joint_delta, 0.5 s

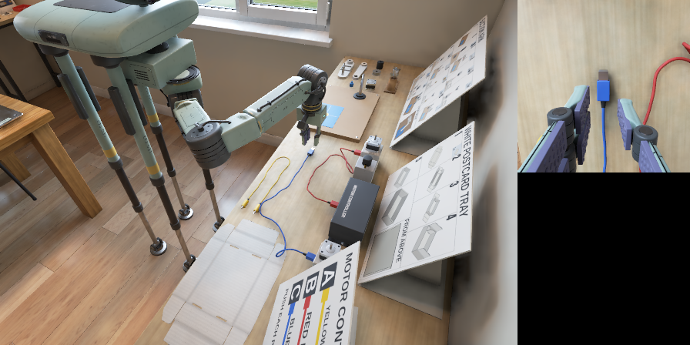R joints 47 99 -77 115 106 -89 -15, 647 123 74, 1 14 -99, 100 -8 0, 26. Torso joints 580. Base. Camera 907 -707 750, -36 62 -69, 89 46 -5

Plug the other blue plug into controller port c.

R509465444524447538495500 B500500500
